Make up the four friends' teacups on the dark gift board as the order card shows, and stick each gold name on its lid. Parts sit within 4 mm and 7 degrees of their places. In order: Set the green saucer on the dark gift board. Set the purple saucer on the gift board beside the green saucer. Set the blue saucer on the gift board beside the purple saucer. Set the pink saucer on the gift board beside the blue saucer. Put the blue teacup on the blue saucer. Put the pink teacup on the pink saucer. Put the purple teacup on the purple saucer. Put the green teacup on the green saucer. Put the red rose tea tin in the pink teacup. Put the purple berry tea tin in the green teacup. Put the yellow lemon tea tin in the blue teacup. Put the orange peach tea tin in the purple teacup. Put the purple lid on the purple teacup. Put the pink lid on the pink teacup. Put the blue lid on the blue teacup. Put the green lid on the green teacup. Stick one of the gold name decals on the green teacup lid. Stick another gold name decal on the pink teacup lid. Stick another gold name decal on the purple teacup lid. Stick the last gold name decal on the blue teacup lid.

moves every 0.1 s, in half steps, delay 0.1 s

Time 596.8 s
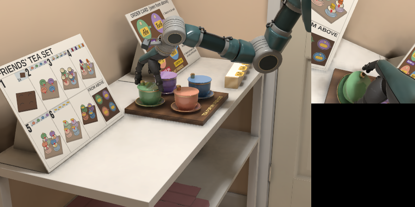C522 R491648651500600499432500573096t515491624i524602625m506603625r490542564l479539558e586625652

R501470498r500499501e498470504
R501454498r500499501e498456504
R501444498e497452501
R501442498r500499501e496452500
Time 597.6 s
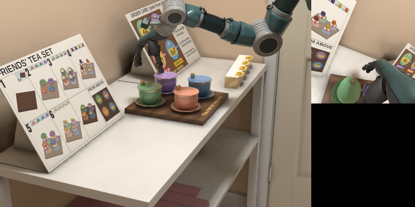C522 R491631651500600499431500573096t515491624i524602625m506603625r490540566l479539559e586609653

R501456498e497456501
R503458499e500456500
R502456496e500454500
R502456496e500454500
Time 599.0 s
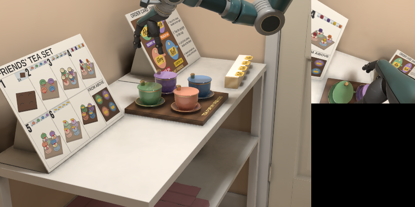C522 R491617651500600499431500573096t515491624i523603625m506602625r490540566l479539559e586593653

Rt500498499i493502499m499448467
Rt500498500i494502499m501459456
Rm501482468
Rm501495485
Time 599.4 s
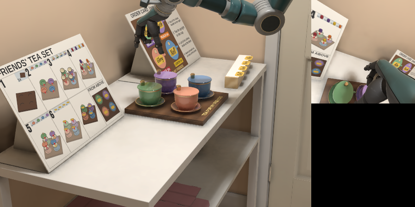C522 R491617651500600499431500573072t515489623i516605624m505546586r490540566l479539559e586593653

Rm501498493
Rm500500495
R506500500t500504501i499496501
R512502507500502500500t500510501i499490501
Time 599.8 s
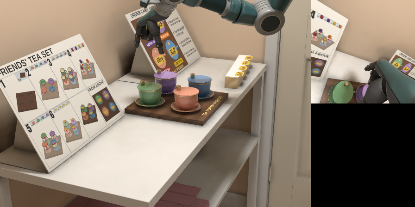C522 R491617651500600499431500573071t515488623i516605624m506543575r490540566l479539559e586593653

R524506521497506501500t500513501i500489501
R539510538493512501500t500513500i500487500
R554516553491518501500t500512500i500487500
R568518567488522502500t500513500i500487500
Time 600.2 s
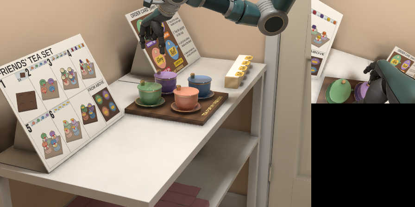C522 R496619656499600496436502576048t515503624i515590625m506544574r490540566l479539559e593595655

R577522575488524502500t500514500i500487500
R581522581488526502500t500512500i500488500
R581524581487526501500t500510500i500488500
R581524581487526501500t500508500i500489500e574496524
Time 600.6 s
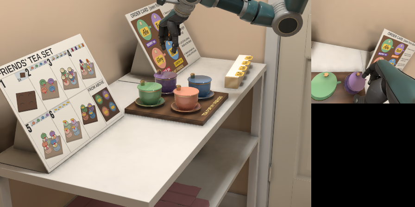C522 R511623672497599488450509586025t515519624i515573625m506543574r490540566l479539559e608596660

R582524579487526501500t500509500i500495500e573494524
R581522581488526502500t500499500e569492518
R579522580488526502500t500504499i500494499m500500499r500500499l500500499e564492512
R579522580488526502500t500503500i500498500m500500501r500500501l500500501e560490512
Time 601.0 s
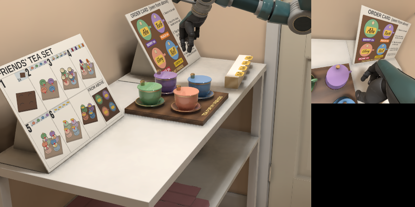C522 R527628688493598479465517592015t515525624i515567625m506543574r490540566l479539559e622595663

R582524579486526503500t500504499i500497499m501500500r500500499l501500500
R582524579486526503500t500500501i500501500m500500501r500500501l500500501
R582522579487526501500t500501500i500499500
R582524579487526501500t500505499i500495499m500500498r500500498l500500499
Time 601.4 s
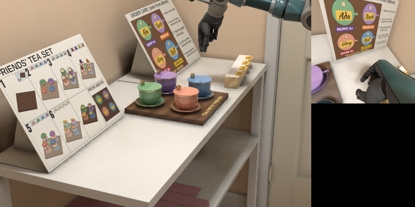C522 R543633705486595471482526595010t515528624i515564625m506543574r490540566l479539560e633593665

R582524579488526502500t500502500i499500500m500501500r500500499l501500500
R582524579488528502500t500499500r500500501
R582522579488528502500t500498501m500500501r500500501
R580522579487526501500
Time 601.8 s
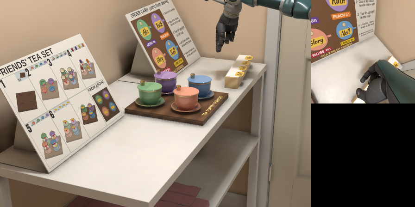C522 R559638721479592466500535594009t515530624i515563625m506544574r490540566l479539560e638591666

R582524579487526501500i500501500e513480527
R581524581487526501500
R582524579488526502500
R580522579488526504500
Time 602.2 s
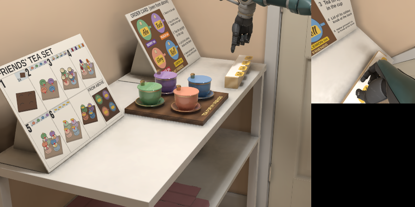C522 R575643737472588461516544588010t515529625i515564625m506544574r490540566l479539560e640587671

R581522577488526502500
R580522579487526501500
R574522572488524502500
R563518563491522501500
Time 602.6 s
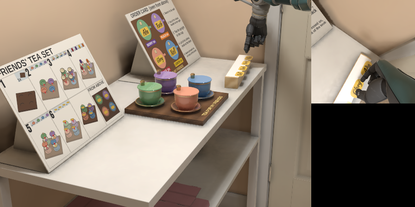C522 R591648754463583459530553579010t515529625i515564625m506544574r490540566l479539560e637582680

R550514547494516500500
R535508530494512500500
R520504515
R507500505
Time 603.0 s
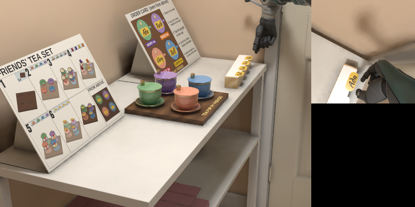C522 R600651763458581458538557573010t515529625i515564625m506544574r490540566l479539560e633577686

hold
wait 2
R502498496
hold
R500498494
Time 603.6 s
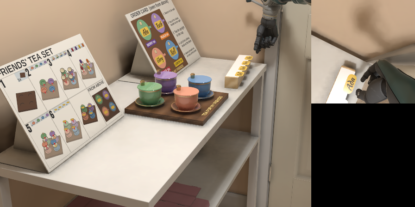C522 R600651764458581458538557573010t515529625i515564625m506544574r490540566l479539560e633577686

hold
hold
hold
R501510498
R498524499500502500500
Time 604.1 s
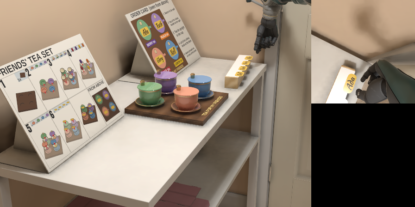C522 R600651763458581458538557573010t515529625i515564625m506544574r490540566l479539560e633577686

R491536501
R482536501
R478522500
R480504501t500504500i500499501
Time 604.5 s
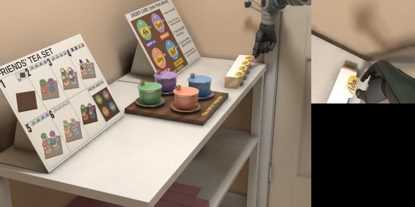C522 R598659764458581459538557572010t515529625i515564625m506544574r490540566l479539560e626576689

R488490497t500506500i500497501
R496486494t500506500i500495500
R499486491t500506500i501492500
R502490494t500506500i501493500
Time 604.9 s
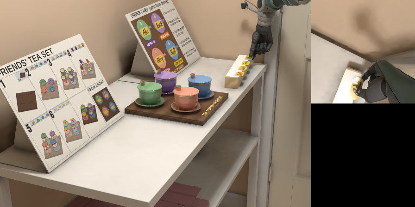C522 R595658764458581459539557573002t515535625i515561626m506543574r490540566l479539560e627576688

R503494499t500505499i500499499
R504498502t500504500i500498499
Rt500505498i501492498m500500499r500500499l500500499
R505500498t500505498i501490498m500500497r500500497l500500497
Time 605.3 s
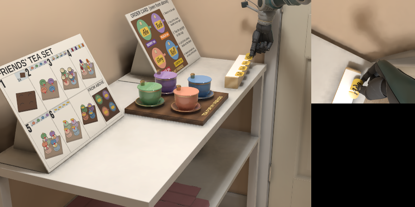C522 R596657765458581459539557572000t515541625i516557626m506543574r490540566l479539560e626576689

hold
R502498496t500505498i501495498m500500497r500500497l500500497
Ri501496499m500500497r500500497
Rm500500497l500501498
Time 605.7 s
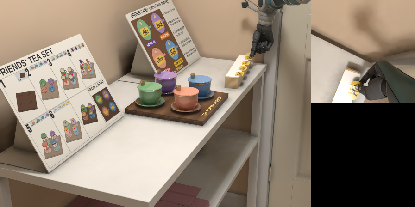C522 R596657765458581459539557572000t515541624i516553625m506544570r490540562l479539556e626575689

Rm500500497r500501498
R500494496l500501498
R500486494r500501499
R500478489
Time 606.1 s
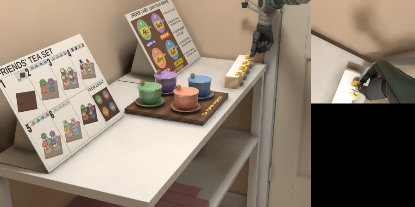C522 R596657765458581459539557572000t515541624i517553626m506544567r490541560l478540554e627576689

R497472486
R496468483t500502499i500498499
R497460486t500499500i499500500
R494460482i500501500
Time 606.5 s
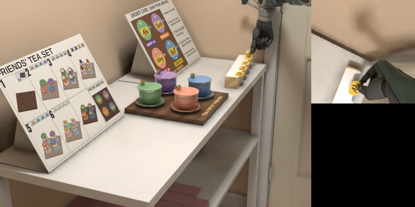C522 R595652763458581459539557573000t515541624i517553625m506544567r490541560l478540554e632578686

R485466474502500501500t500498500i500502500
R467474458503502499500t500498500i500503500
R448480437503502499500t500497500i500504500
R433484420503502499500t500492501i499510500m500500502r500500502l500500502
